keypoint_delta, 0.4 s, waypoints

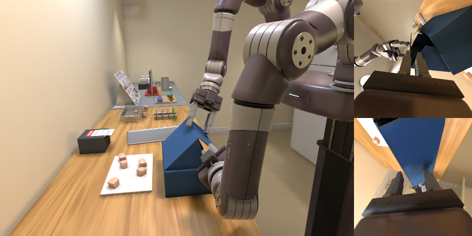R 60 243 685, -34 78 -53, 89 44 7, 53. L 82 278 569, -8 4 100, -75 65 -8, 16. Base. Camera 423, -1 29 96, 100 4 0

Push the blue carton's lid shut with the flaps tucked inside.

R500501500499500501499501500 L388460488520573481528587487 B499501500
